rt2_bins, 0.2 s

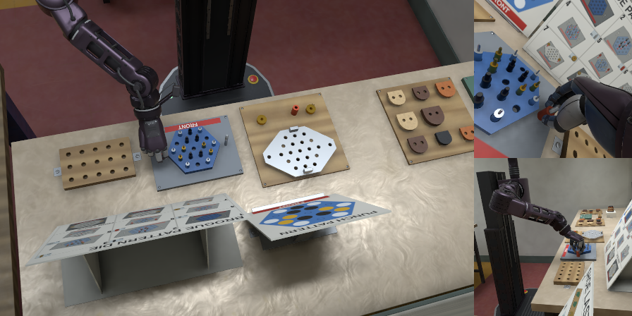R 454 -313 842, 4 -1 -100, 100 -4 4, 11, tips 13 26 104, 20 50 105, 5 49 105, -8 36 47, -18 35 43. Base. Camera 964 -362 1908, -38 20 -90, 29 95 9

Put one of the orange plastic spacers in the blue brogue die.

0 128 128 128 128 128 128 209 128 124 129 128 132 128 128 132 128 128 128 128 128 128 128 128 128 128
